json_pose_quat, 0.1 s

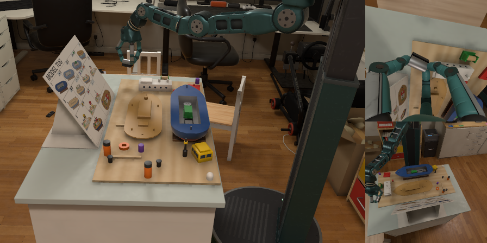R 731 -132 120, 0 0 -100, -100 5 0, 29, tips 0 -46 153, 9 5 153, -9 5 153. Base. Camera 105 1292 716, 21 -84 -51, -96 -28 6
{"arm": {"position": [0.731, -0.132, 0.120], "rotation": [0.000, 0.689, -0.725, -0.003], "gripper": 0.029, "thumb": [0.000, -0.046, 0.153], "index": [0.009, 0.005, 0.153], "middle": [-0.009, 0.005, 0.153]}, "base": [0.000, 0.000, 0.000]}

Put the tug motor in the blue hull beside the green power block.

{"arm": {"position": [0.731, -0.132, 0.137], "gripper": 0.014, "thumb": [0.000, -0.033, 0.151], "index": [0.004, 0.003, 0.150], "middle": [-0.004, 0.002, 0.150]}}
